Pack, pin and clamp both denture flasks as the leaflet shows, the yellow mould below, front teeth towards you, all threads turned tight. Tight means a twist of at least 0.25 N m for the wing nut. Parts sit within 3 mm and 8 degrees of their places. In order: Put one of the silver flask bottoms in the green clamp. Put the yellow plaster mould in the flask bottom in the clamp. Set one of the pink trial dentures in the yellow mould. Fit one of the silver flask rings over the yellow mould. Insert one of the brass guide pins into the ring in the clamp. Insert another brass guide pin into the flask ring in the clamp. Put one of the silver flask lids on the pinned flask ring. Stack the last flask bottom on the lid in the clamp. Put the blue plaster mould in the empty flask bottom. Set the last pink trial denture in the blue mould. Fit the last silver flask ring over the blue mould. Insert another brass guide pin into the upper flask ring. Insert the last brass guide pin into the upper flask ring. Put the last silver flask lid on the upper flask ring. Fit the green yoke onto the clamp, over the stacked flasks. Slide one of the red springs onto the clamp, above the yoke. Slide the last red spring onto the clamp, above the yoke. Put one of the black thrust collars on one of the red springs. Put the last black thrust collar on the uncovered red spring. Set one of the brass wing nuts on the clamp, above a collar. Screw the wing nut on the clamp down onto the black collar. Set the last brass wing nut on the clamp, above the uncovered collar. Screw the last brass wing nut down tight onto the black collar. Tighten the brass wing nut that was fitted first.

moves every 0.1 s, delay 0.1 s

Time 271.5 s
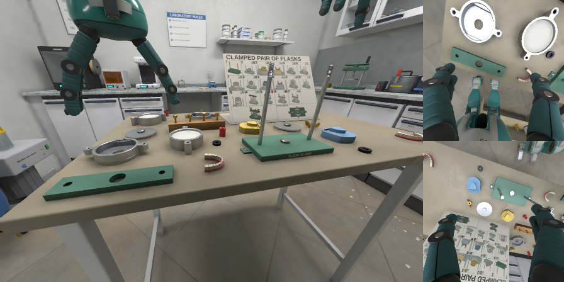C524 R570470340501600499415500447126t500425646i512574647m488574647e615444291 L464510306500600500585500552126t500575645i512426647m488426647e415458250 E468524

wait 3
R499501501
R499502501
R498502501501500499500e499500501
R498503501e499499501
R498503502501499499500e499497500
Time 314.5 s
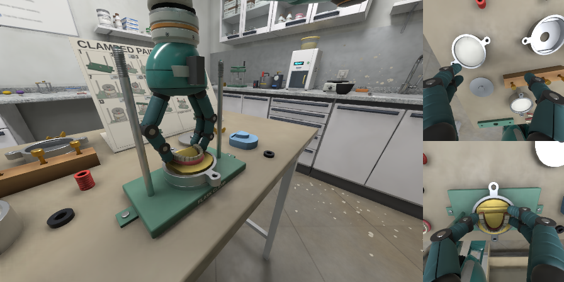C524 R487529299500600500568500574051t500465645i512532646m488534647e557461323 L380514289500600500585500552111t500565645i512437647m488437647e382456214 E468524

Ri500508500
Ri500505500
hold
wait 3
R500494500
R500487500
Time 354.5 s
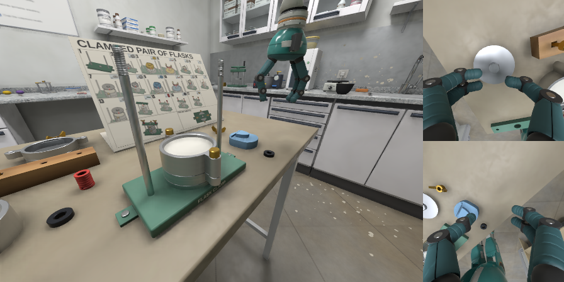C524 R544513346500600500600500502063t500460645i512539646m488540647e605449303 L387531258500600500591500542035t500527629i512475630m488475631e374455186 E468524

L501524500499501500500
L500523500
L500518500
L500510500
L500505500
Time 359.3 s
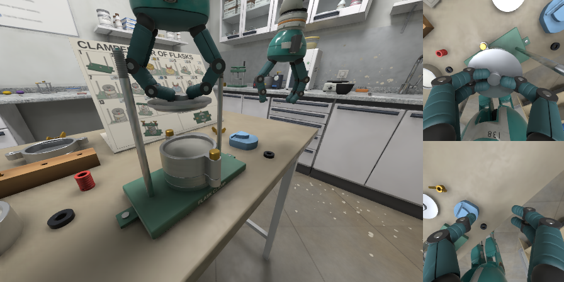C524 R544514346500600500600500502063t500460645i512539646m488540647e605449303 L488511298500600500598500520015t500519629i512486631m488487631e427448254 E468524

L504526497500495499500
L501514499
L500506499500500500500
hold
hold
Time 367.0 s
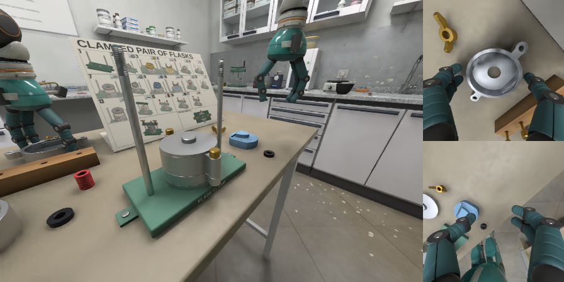C524 R544514346500600500600500502063t500460645i512539646m488540647e605449303 L400539322500600500598500482110t500564646i512437647m488437647e410472248 E468524

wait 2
Lt500494500i500504500m500505500
hold
Li500504500
Li500505500m500505500
Lt500499500m500505500
Lt500499500i500505500m500505500
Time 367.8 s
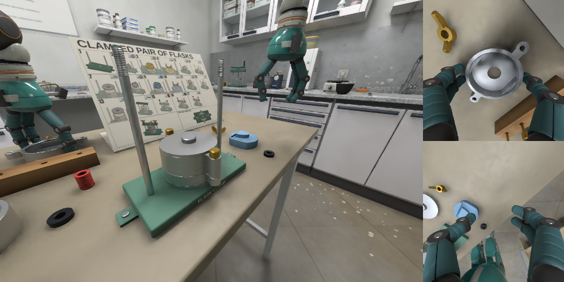C524 R544514346500600500600500502063t500460645i512539646m488540647e605449303 L400540322500600500598500482098t500558646i512443647m488443647e410472248 E468524

Lt500498500i500505500m500505500
Lt500497500i500505500m500505500
Lt500497500i500505500m500505500
Lt500501500i500505500m500505500
Li500501500m500501500
Lt500489500i500507500m500507500
Lt500477500i500514500m500514500
Lt500469498i500522499m500522499
Lt500472498i500522499m500523499
Lt500470497i500525498m500525498
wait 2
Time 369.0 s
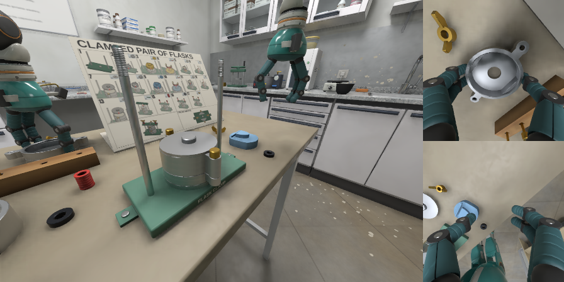C524 R544514346500600500600500502063t500460645i512539646m488540647e605449303 L400540322500600500598500482086t500554646i512451647m488451647e410472248 E468524

hold
Rt500491500i500508500m500508500 L500495500
Rt500483500i500517500m500516500 L500488500
L502479499500497500500
Ri500510500 L507472496500492500500
L516468490500480499500
L526467484500469499500
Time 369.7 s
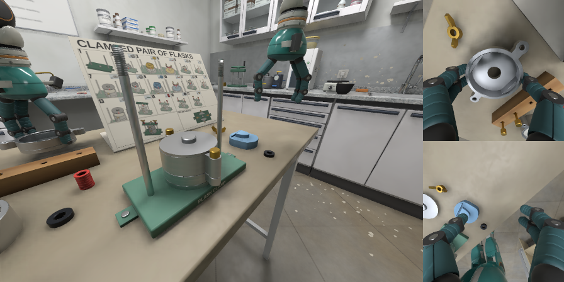C524 R544514346500600500600500502093t500444645i512555647m488554647e605449303 L401532321500600500599500488086t500554646i512451647m488451647e408467247 E468524

L533471480500462500500e482475483
L537476479500458500500e488476486
L541480480500457499500
Rm500501500 L546482481499457499500
L553486487499461499500
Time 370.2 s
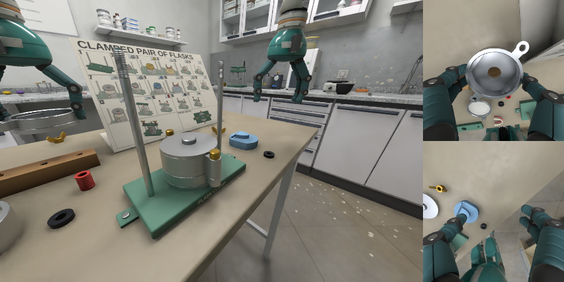C524 R544514346500600500600500502095t500443645i512556647m488555647e605449303 L420518311500600501583499555086t500554646i512451647m488451647e400455238 E468524

L559487493500466500500
L562488499500470500500
L563489503500471499500
L562490504500471499500
L562489503500471499500
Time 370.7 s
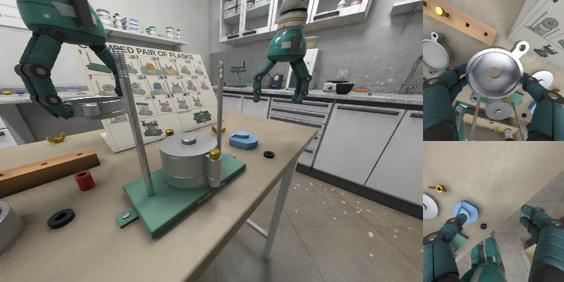C524 R544514346500600500600500502096t500443645i512556647m488556647e605449303 L451511308500600500534500594086t500554646i512451647m488451647e410449245 E468524

L560489500500473499500e540487518
L556490496500477500500
L546494484
L535499473500501499500
L522509473500514499500
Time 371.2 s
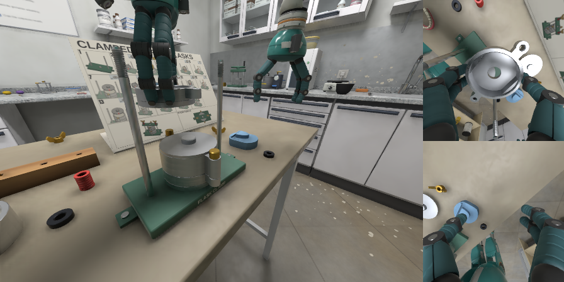C524 R544514346500600500600500502096t500443645i512556647m488556647e605449303 L482506305500600500492500600086t500554646i512451647m488451647e428443253 E468524

L512518480500522500500
L506521490500517500500
L502518497500507500500
L500510499
hold
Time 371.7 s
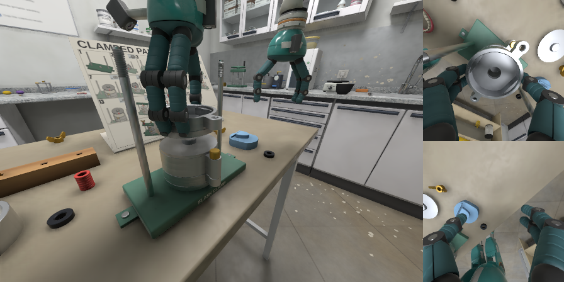C524 R544514346500600500600500502096t500443645i512556647m488556647e605449303 L489515296500600500516500599086t500554645i512451647m488451647e428446254 E468524

L500499500
hold
hold
L501501501
L501504502
L501505502
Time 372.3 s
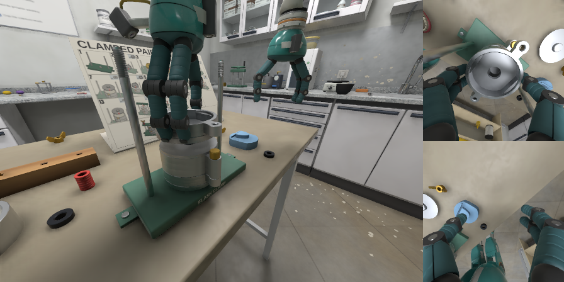C524 R544514346500600500600500502096t500443645i512556647m488556647e605449303 L490516297500600500516500599086t500554646i512451647m488451647e428447254 E468524

L501504501
L500505500
L500506500
L500506500
L500505500
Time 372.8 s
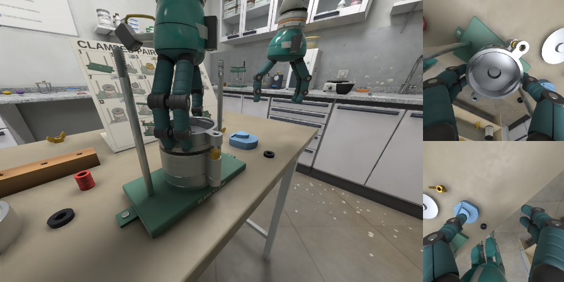C524 R544514346500600500600500502096t500443645i512556647m488556647e605449303 L490519297500600500516500599086t500554646i512451647m488451647e429449255 E468524

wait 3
L500501500t500477499i500518499m500518499
Lt500492500i500506500m500506500
Lt500501500i500499500m500499500
Lt500502500i500498500m500498500
Lt500503500i500497500m500497500
Lt500503500i500496500m500496500
Lt500507500i500491500m500491500
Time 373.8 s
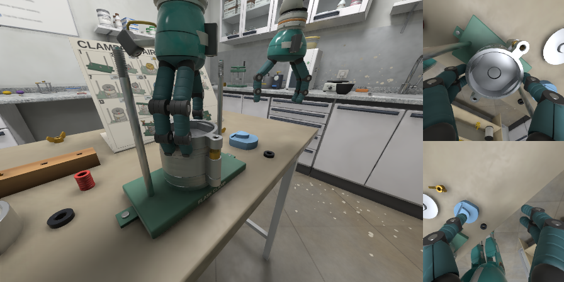C524 R544514346500600500600500502096t500443645i512556647m488556647e605449303 L490521297500600500516500599092t500557645i512448647m488449647e429450255 E468524

Lt500505500i500493500
Lt500502500
hold
hold
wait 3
L500495500t500499500
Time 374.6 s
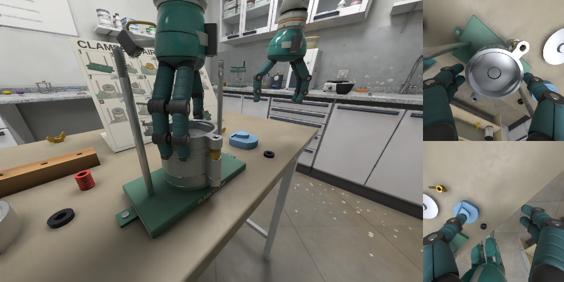C524 R544514346500600500600500502096t500443645i512556647m488556647e605449303 L490521297500600500516500599104t500561645i512441647m488440647e429450255 E468524

L500489499
L499480499
L498475497500498500500
L494475489500492500500
L487479480500487500500
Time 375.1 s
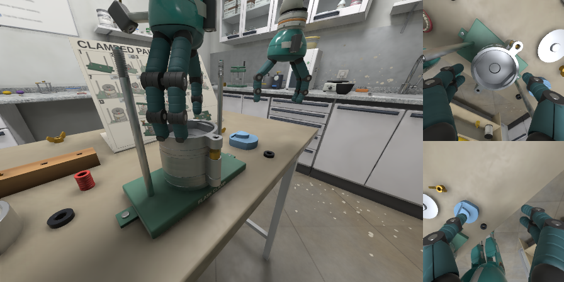C524 R544514346500600500600500502096t500443645i512556647m488556647e605449303 L489513296500600500515500599103t500561645i512441647m488440647e428445254 E468524

L474487471500483499500
L464495465499481500500e460487474
L458502463499481500500e458489469
R498500499 L456505462499482500500
R491502496 L455507462499483500500
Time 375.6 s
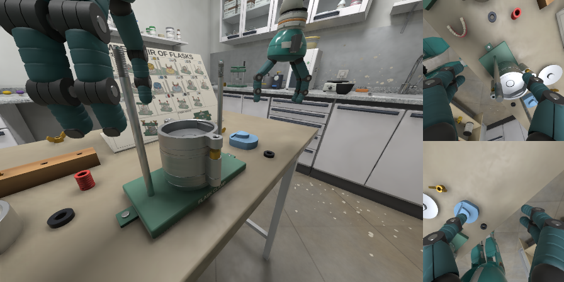C524 R544514346500600500600500502096t500443645i512556647m488556647e605449303 L474507280500600501484499599103t500561645i512441647m488440647e410437242 E468524

R481506492 L455508463499484500500
R469509487e485502513 L455509464499484500500
R460513483e480504516 L456509464499485500500
R460518483e477506517 L460508468499487500500
R466523485e478511516 L466508473499489501500
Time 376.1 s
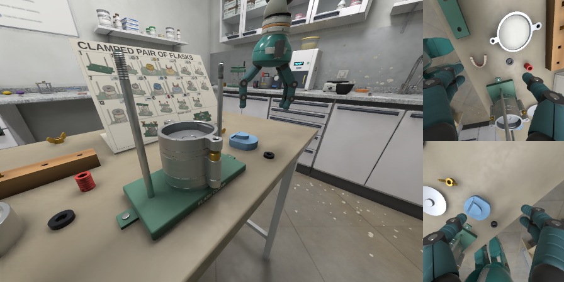C524 R531518341500600500600500502096t500443645i512556647m488556647e598451308 L450512260501600501454500589103t500561645i512441647m488440647e389438218 E468524

R478518492500500501500 L476504481500493501500
R491516496 L485503488500496500500
R498510499 L493502494499498500500
hold
hold
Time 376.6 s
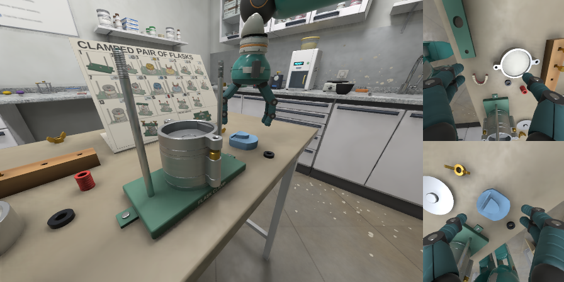C524 R521527337500600500600500502096t500443645i512556647m488556647e591455314 L438514250501600500443500582103t500561645i512441647m488440647e382440203 E468524

R500500500
hold
hold
R500509501
R500518502
R501523501
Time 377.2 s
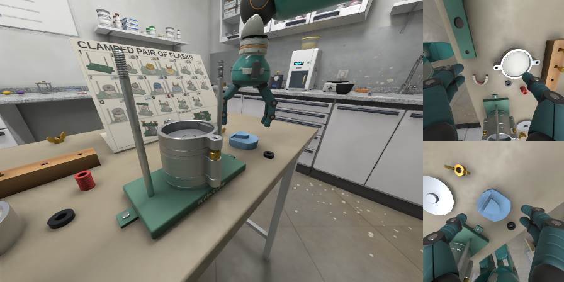C524 R521529337500600500600500502096t500443645i512556647m488556647e591455314 L438514250500600500443500582103t500561645i512441647m488440647e382440203 E468524

R501522500
R500517500
R499510500
R500504500
hold
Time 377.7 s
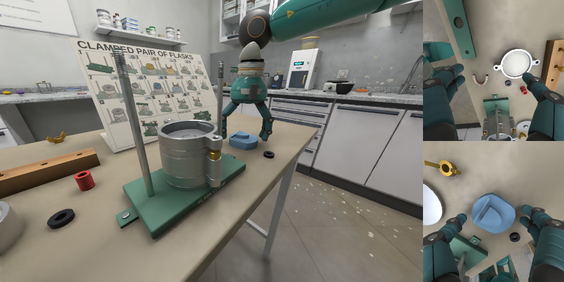C524 R521538337500600500600500502096t500443645i512556647m488556647e590460315 L438514250500600500443500582103t500561645i512441647m488440647e382440203 E468524

R500500500
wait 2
Rt500505500i500495500m500496500
hold
Ri500495500m500496500
Rt500502500i500495500m500496500
Rt500502500i500495500m500496500
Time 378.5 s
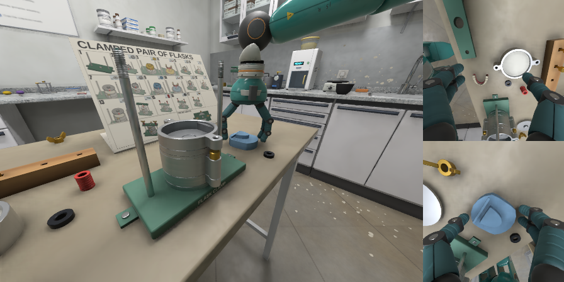C524 R521539337500600500600500502085t500448645i512550647m488551647e590460315 L438514250500600500443500582103t500561645i512441647m488440647e382440203 E468524

Ri500495500m500496500
Rt500503500i500495500m500496500
Rt500503500i500495500m500496500
Rt500504500i500495500m500495500
Rt500504500i500501500m500495500
Rt500499500i500501500m500495500
Rt500503500i500497500m500498500
Rt500510500i500491500m500493500
Rt500517499i500487499m500489499
Rt500518499i500487499m500487499
Rt500519498i500485498m500486498
Rm500485498
hold
Rm500486499
Lt500501500i500499500
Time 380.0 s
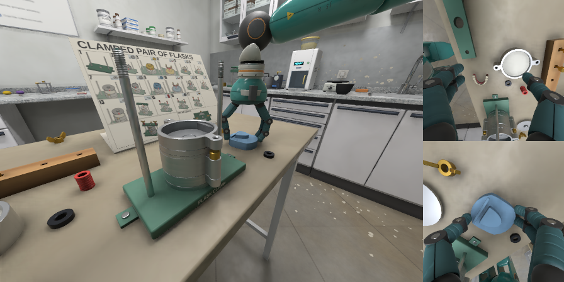C524 R521539337500600500600500502073t500453645i512543646m488543647e590460315 L438514250500600500443500582104t500561645i512440647m488440647e382440203 E468524

Lt500504501i500496501m500496501
Lt500509501i500491501m500491501
Lt500509501i500488500m500490501
Lt500509499i500490499m500490499
Lt500506499
hold
Lm500499500
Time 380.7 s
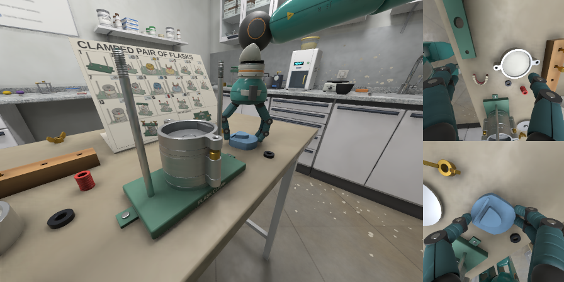C524 R521539337500600500600500502073t500453645i512543646m488543647e590460315 L438514250500600500443500582126t500573646i512427647m488427647e382440203 E468524

hold
R500497500 Lt500490500i500509500m500509500
R500492500 Lt500487500i500512500m500512500
R500484500 Lt500488500i500512500m500511500
R499477499 Lt500492500i500511500m500511500
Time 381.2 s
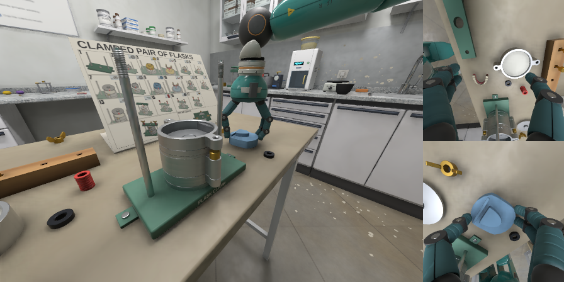C524 R521536337500600500600500502073t500453645i512543646m488543647e590459315 L438514250500600500443501582112t500564646i512436647m488436647e382440203 E468524

R497466496 Lt500494500i500512500m500511500
R494453493500501500500e499481497 Lt500495500i500512500m500511500
R492445490500502500500e499477496 Lt500494500i500511500m500511500
R491442487500502500500 Lt500494500i500511500m500511500
R489441485500502500500 Lt500493500i500505500m500504500
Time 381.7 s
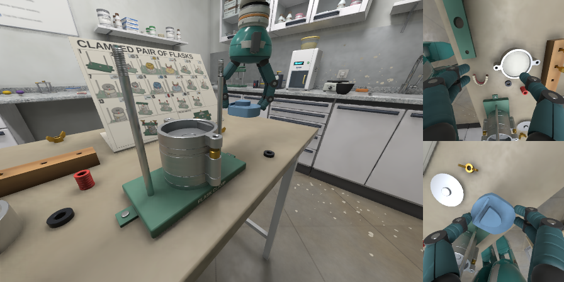C524 R518513333499600500600501500073t500453645i512543646m488543647e591450313 L438514250500600500443501582086t500555646i512452647m488451647e382439203 E468524

R486442482499502500500 Lt500492500i500504500m500504500
R482448478499503500500 Lt500491500i500502500m500503500
R478457473500504499500 Lt500499500i500504500
R472469467500504499500 Lt500492500i500511499m500511499
R464482460499505500500e466486507 Lt500498500i500501500m500501500
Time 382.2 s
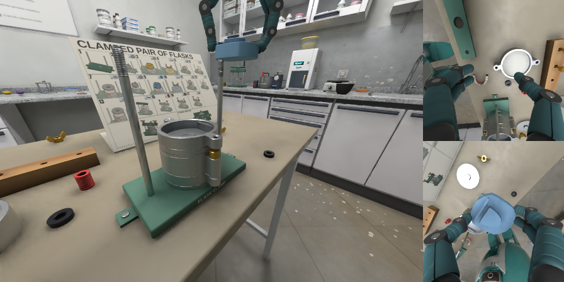C524 R509485321500600501600500494073t500453645i512543646m488543647e584442313 L438514250500600500443501582071t500546646i512459647m488458647e382439203 E468524

R462495457499505500500e464487506 Lt500501500m500500499
R465506460500505500500 Lt500500499i500495500m500496500
R473520467 Lt500499500
R482535477499502500500
R490545485 Lt500499500
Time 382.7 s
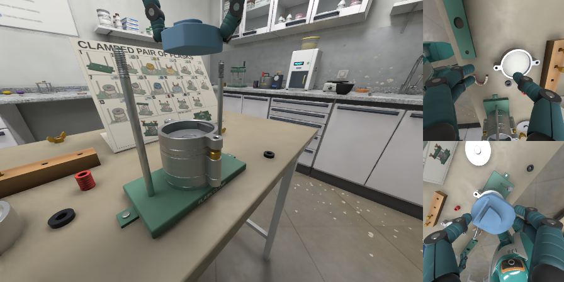C524 R491489301500600501599500487073t500453645i512543646m488543647e565437317 L438514250500600500443501582067t500543646i512459646m488459646e382439203 E468524

R496548492
R499541496
R500529498
R500516499
R500506500
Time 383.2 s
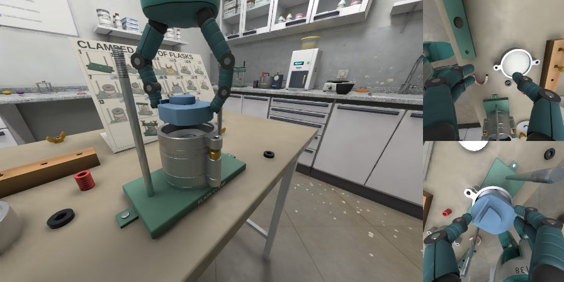C524 R489510297500600500599500486073t500453645i512543646m488543647e560447320 L438514250500600500443500582067t500542646i512459646m488459646e382439203 E468524

hold
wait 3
R500501501
R500502502
R500503502
R500504501
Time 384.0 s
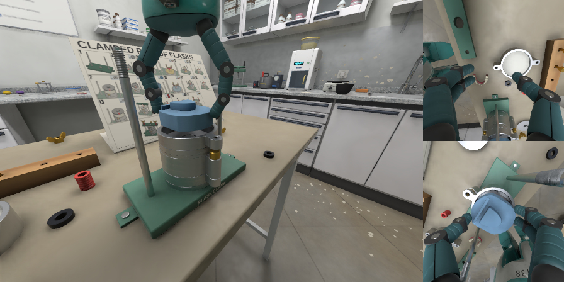C524 R489511298500600500599500486073t500453645i512543646m488543647e560448321 L438514250500600500443500582067t500542645i512459646m488459646e382439203 E468524

R500505500e500499500
R500506499
R500505499
R500504500
R500504500
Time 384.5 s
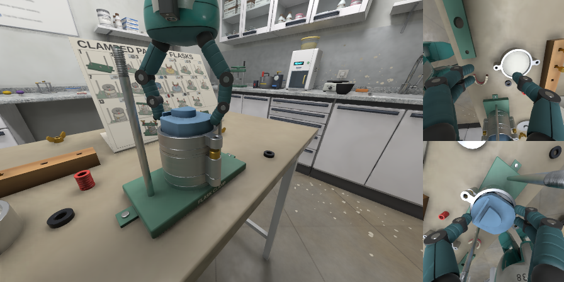C524 R489514298500600500599500486073t500453645i512543646m488543647e560449321 L438514250500600500443500582067t500542645i512459646m488459646e382439203 E468524

R499504500
hold
R500500500
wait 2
Rt500509500i500493500m500493500
Rt500501500i500500501m500500501
Rt500498500i500502500m500502500
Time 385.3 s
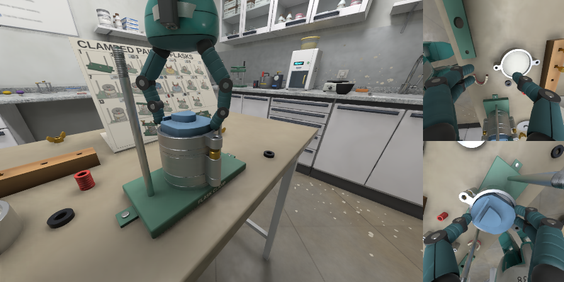C524 R489515298500600500599500486074t500453645i512543646m488544647e560450321 L438514250500600500443500582067t500542645i512459646m488459646e382439203 E468524

R500501500t500497500i500503500m500503500
Rt500496500i500504500m500504500
Rt500494500i500508500m500508500
Rt500496500
hold
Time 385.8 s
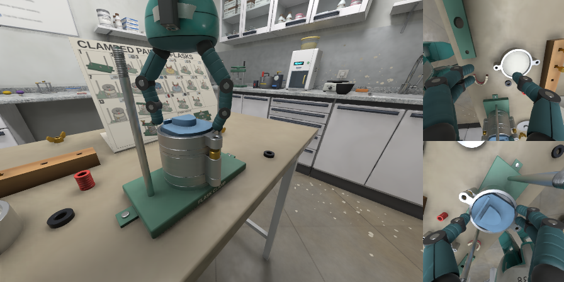C524 R489515298500600500599500486083t500448645i512548647m488549647e560450321 L438514250500600500443500582067t500542645i512459646m488459646e382439203 E468524

hold
hold
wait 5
R500494500t500501500i500499500m500499500
R501487501
R505481506500501500500
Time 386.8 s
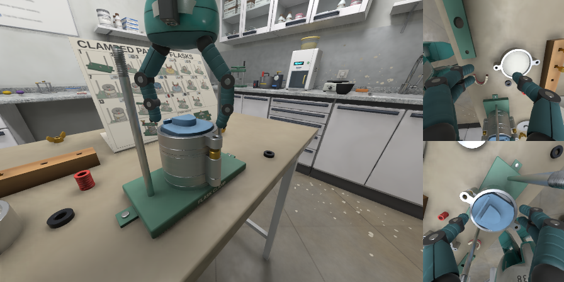C524 R489514298500600500599500486089t500447645i512552647m488553647e560449321 L438514250500600500443501582067t500542645i512459646m488459646e382439203 E468524

R512480514500503500500
R522484527500504500500
R531492540500504500500
R536500548500504500500
R537505551501503500500e537502489 L501500500
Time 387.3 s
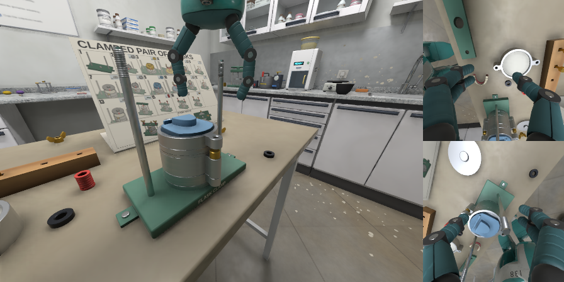C524 R500506312500600500598500480088t500447645i512552647m488552647e573447318 L438514250500600500443500582067t500542645i512459646m488459646e382439203 E468524

R537507552501503500500e531502489 L508504500
R536508552e526503490 L518509501500499500500e507499519
R536509553500502500500 L529516502
R536509553501502500500 L536521503
R534511548501502499500 L535527503500499500500
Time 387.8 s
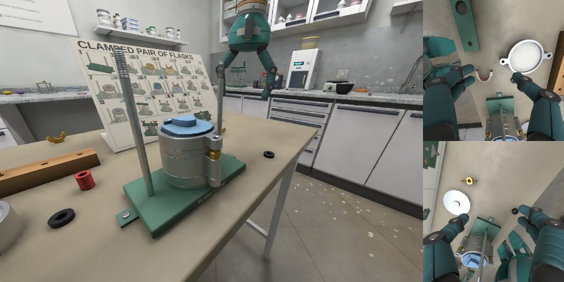C524 R520510341499600499597500476088t500447645i512552647m488552647e589449313 L447519251500600500443500582067t500542645i512459646m488459646e385440211 E468524

R528508542501502500500 L529527502
R520505530 L518523501
R513503519 L508516500501500500500
R506501509 L502509500
hold
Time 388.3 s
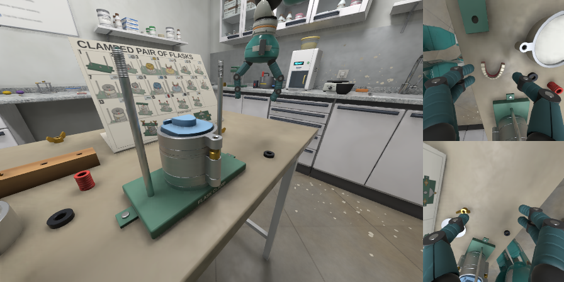C524 R532514358499600500596501474088t500447645i512552647m488552647e592452312 L458531251500600500442500581067t500542645i512459646m488459646e392447228 E468524

L500500500
hold
R500500500
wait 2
L500507500
L500515499e502507505
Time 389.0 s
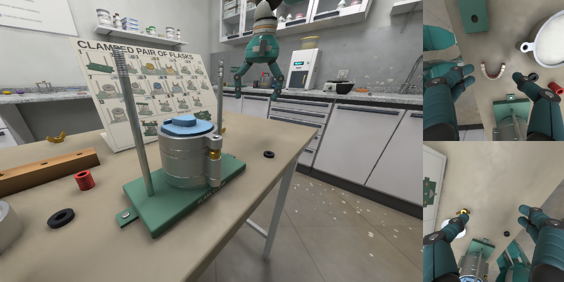C524 R532514359499600500596501474088t500447645i512552647m488552647e592452312 L458531252500600500442500581067t500542645i512459646m488459646e392448228 E468524

L500519499
L500518500
L500513500
L500508500
L500504500500501500500
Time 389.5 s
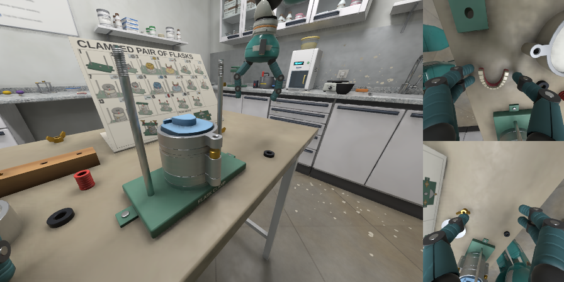C524 R532513359499600500596501474088t500447645i512552647m488552647e592451312 L458540251500600500442500581067t500542645i512459646m488459646e392453230 E468524

hold
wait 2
Lt500492500i500508500m500508500
Lt500488500i500512500m500512500
Lt500488500i500512500m500512500
Lt500488500i500512500m500512500
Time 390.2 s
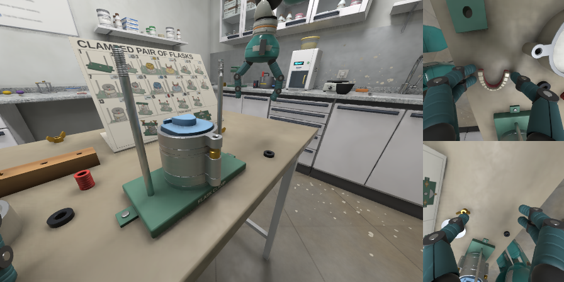C524 R532514359499600500596501474088t500447645i512552647m488552647e592451312 L458540251500600500443500582055t500537646i512464646m488464647e392454230 E468524

Lt500498500i500501500m500499500
Lt500495498i500503499m500501499
Lt500492497i500506498m500504498
hold
Lt500491498i500509498m500507499
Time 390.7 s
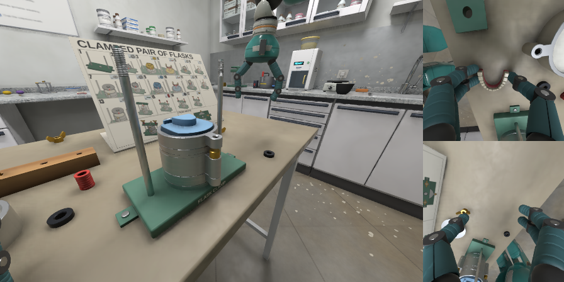C524 R532514359499600500596501474088t500447645i512552647m488552647e592451312 L458540251500600500443500582048t500533645i512467647m488468646e392454230 E468524

hold
hold
L500495500i500508499m500506499
L500489500
L501482501500501500500
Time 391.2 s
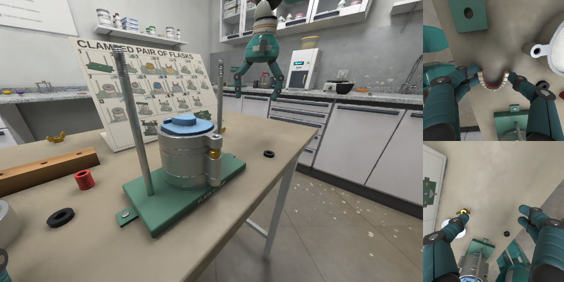C524 R532514359499600500596501474088t500447645i512552647m488552647e592451312 L458539251500600500443500582048t500533645i512467646m488469646e392453230 E468524

L502476503500503500500
L504466507500507500500
L507456511499513500500e506471496
L511450515499519500500e511470499
L513448519500524500500e513475502
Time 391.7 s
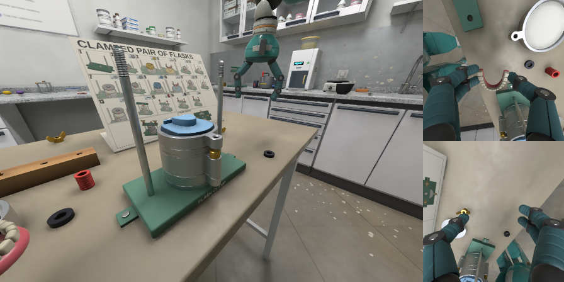C524 R532514359499600500596501474088t500447645i512552647m488552647e592452312 L461521255500600500456500590048t500533645i512467646m488469646e394443228 E468524

L515448521500527500500e515478505
L516449522500528500500
L518451525500530500500
L521456527499531500500
L523467534500532500500
